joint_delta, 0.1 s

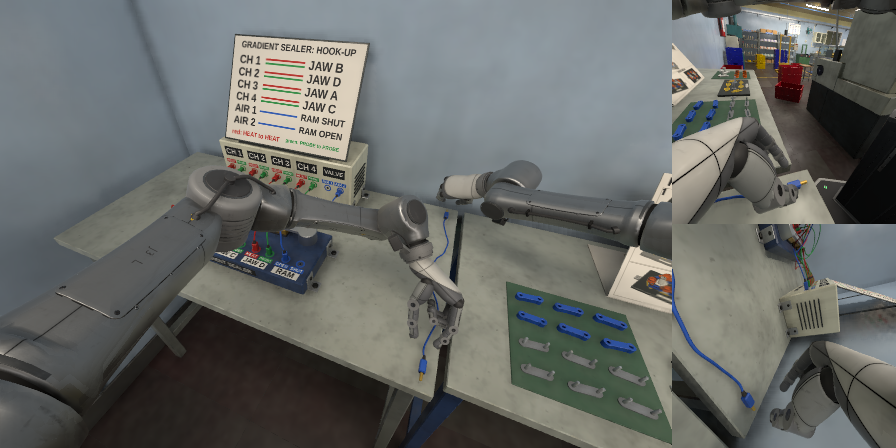R joints 65 63 -80 84 68 -18 -31, 824 -354 75, 60 -24 -77, 38 93 1, 15, tips 15 29 134, 17 72 136, 7 47 80, -11 43 71. L joints 85 10 -99 66 -32 68 128, 396 -176 74, -56 27 -79, 40 92 3, 15, tips 15 -29 134, 17 -72 136, 7 -47 80, -11 -43 71. Torso joints 740. Base. Head 0 41. Camera 141 -3 586, 75 0 -66, 0 -100 0

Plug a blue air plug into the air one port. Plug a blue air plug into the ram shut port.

R484486496476501518487501t500499499i500500500m500500500r500500500 L479485493489495473499501t500500500i500500500m500500500r500500499 B500500500
